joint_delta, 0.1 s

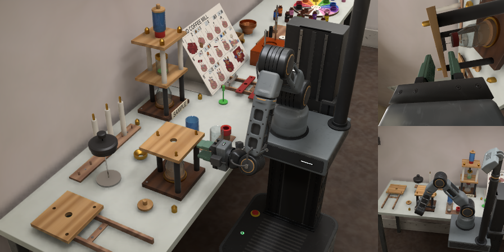R joints -1 37 122 -87 87 68, 432 -179 1001, -1 -100 -7, -1 7 -100, 32. Torso joints 524. Base. Camera 1568 477 2006, -70 -44 -57, -51 86 -3

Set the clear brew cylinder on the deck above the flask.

R493437534566445461500 B500500500
